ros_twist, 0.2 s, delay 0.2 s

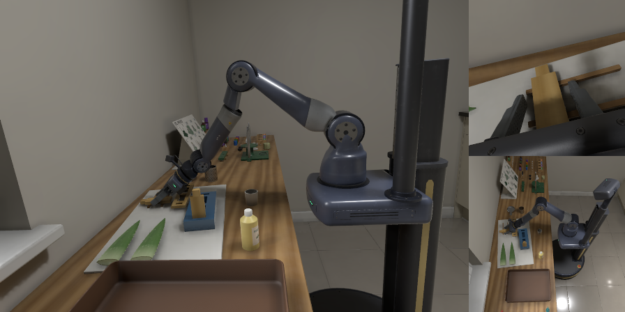R 729 -39 852, 80 9 -59, 10 -99 0, 64. Base. Camera 311 913 1233, 11 -97 -24, -99 -10 -8

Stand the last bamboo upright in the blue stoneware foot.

twist: {linear: {x: 0.002, y: -0.001, z: -0.002}, angular: {x: 0.00, y: 0.00, z: 0.00}}
gripper: {position: 0.028}
cmd_vel: {linear: {x: 0.000, y: 0.000}, angular: {z: 0.00}}
